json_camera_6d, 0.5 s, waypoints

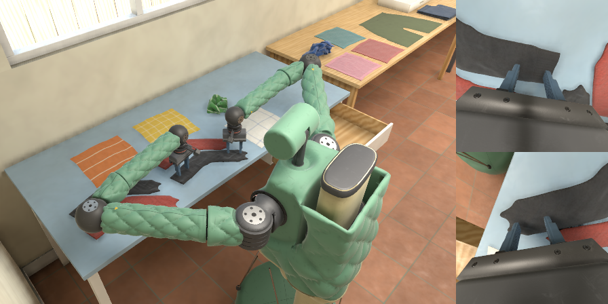R 32 -8 1818, 1 75 66, -100 1 0, 49. L -211 82 1718, 1 75 66, -57 55 -61, 49. Base. Camera 2031, -1 -75 -66
{"right": {"position": [0.032, -0.008, 1.818], "rotation": [0.004, 0.660, -0.752, -1.000, 0.010, 0.003], "gripper": 0.049}, "left": {"position": [-0.211, 0.082, 1.718], "rotation": [0.822, 0.368, -0.434, -0.569, 0.549, -0.612], "gripper": 0.049}, "base": [0.000, 0.000, 0.000]}

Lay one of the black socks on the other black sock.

{"right": {"position": [0.032, 0.009, 1.834], "rotation": [0.004, 0.660, -0.751, -1.000, 0.010, 0.003], "gripper": 0.049}, "left": {"position": [-0.211, 0.100, 1.734], "rotation": [0.822, 0.368, -0.434, -0.569, 0.549, -0.612], "gripper": 0.049}, "base": [0.000, 0.000, 0.000]}
